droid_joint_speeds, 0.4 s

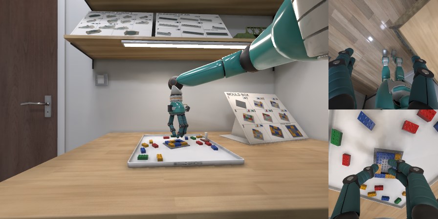R joints 102 101 -83 95 104 -81 -153, 471 -472 50, -4 1 -100, -98 18 4, 20, tips 0 -19 146, 12 18 147, -12 18 147. L joints 138 69 -85 103 -63 95 -26, 470 156 219, 0 0 -100, 0 -100 0, 126, tips 0 75 145, 12 -74 147, -12 -74 147. Torso joints 385. Base. Head -46 0. Camera 158 -65 162, 70 -72 0, -72 -70 0

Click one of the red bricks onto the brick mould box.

[0.15, -0.60, -0.17, -1.05, 0.04, -0.05, 0.40, 0.84, 0.000, 0.000, 0.000, 0.000, 0.000, 0.000, 0.000, 0.000, 0.000, 0.01, 0.00, 0.00, 0.00, 0.00, 0.01, 0.00, 0.00, 0.000, 0.000, 0.000, 0.000, 0.000, 0.000, 0.000, 0.000, 0.000, -0.002, 0.000, 0.000, 0.000, 0.00, 0.00]
